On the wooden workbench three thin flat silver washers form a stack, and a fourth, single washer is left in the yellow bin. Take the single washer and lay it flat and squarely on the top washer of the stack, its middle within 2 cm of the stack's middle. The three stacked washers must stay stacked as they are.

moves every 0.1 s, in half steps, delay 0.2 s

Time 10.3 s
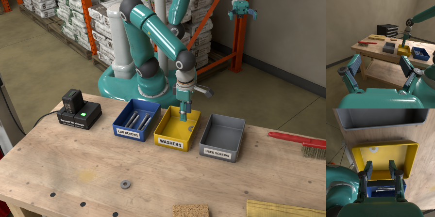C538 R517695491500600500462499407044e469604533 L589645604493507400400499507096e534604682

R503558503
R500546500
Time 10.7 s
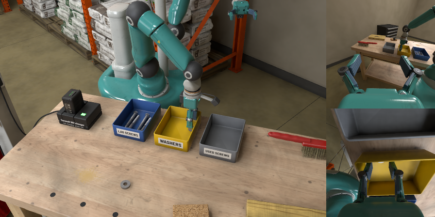C538 R520707493499600500463500407044e474606528 L589645604493507400400499507096e534604682

R498514500
hold
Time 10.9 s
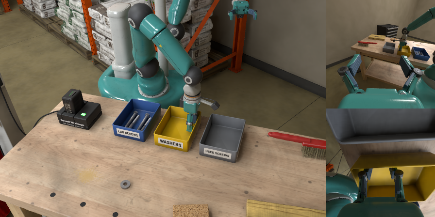C538 R520711493500600500463500407044e475607526 L589645604493507400400499507096e534604682

hold
hold
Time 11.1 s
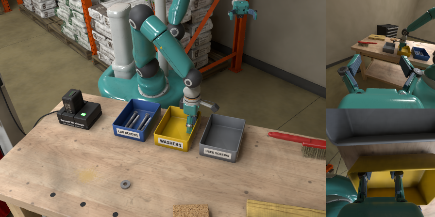C538 R520713493500600500463500407044e476607526 L589645604493507400400499507096e534604682

R500502500500500500490
R500500498500500500490
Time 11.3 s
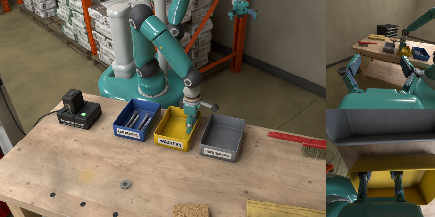C538 R520713493500600500463500407044e476607526 L589645604493507400400499507096e534604682

R500500498500500500490
R500500500500500500489
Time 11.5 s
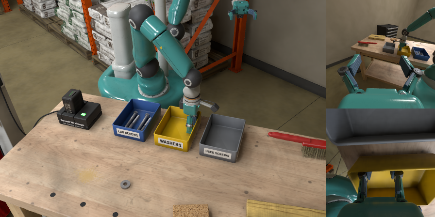C538 R520713493500600500463500407040e476607526 L589645604493507400400499507096e534604682

hold
hold
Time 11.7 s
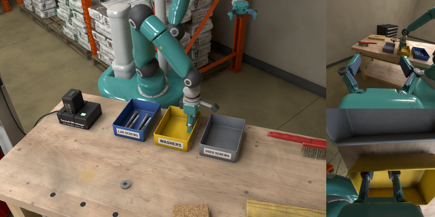C538 R520713493500600500463500407034e476607526 L589645604493507400400499507096e534604682

R498502500500500500495
hold
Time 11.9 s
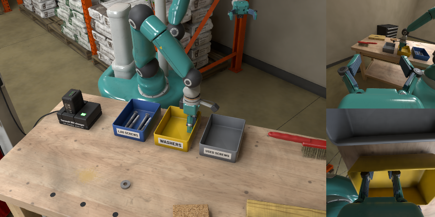C538 R520713493500600500463500407033e476607526 L589645604493507400400499507096e534604682

hold
R498486500
R498464500
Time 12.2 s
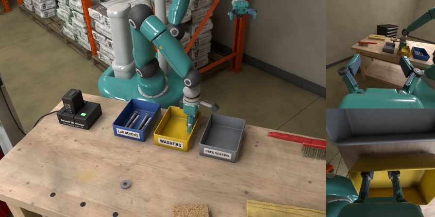C538 R520713493500600500463500407033e476607526 L589645604493507400400499507096e534604682

R497436497
R489416490
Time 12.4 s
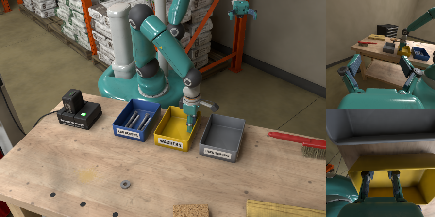C538 R520712493500600500463500407033e475607526 L589645604493507400400499507096e534605682

R472416472500502500500
R455430454500506500500
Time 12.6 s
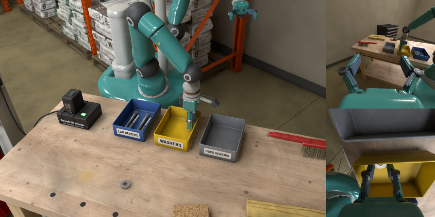C538 R520706493500600500463500407033e473606529 L589645604493507400400499507096e534605682

R443454438500512502500
R435474430500514502500
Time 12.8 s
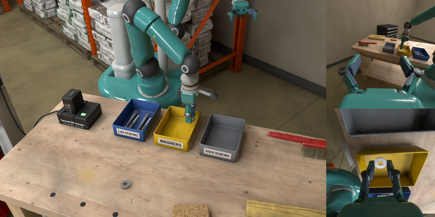C538 R517696490500600500463500407033e469604533 L589645604493507400400499507096e534604682

R432488426500516500500
R432496426500518500500
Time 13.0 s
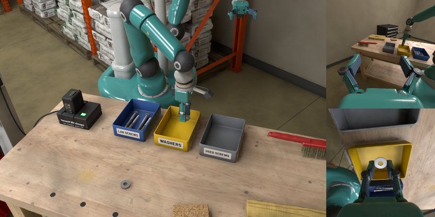C538 R509690482500600500458500409033e468604533 L589645604493507400400499507096e534605682

R431500425499518502500
R429500425499518502500
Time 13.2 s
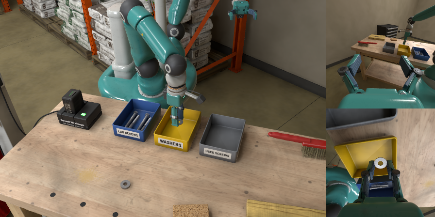C538 R501689473501600501452501412033e468605531 L589645604493507400400499507096e534604682

R430498427498518500500
R432498426498518500500
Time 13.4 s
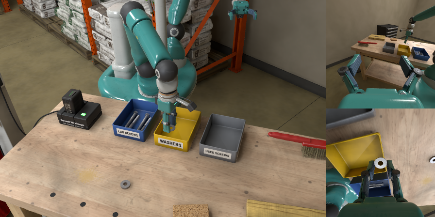C538 R496689467500600501447501415033e468606529 L589645604493507400400499507096e534604682

R432498426499520502500
R432500426500520502500
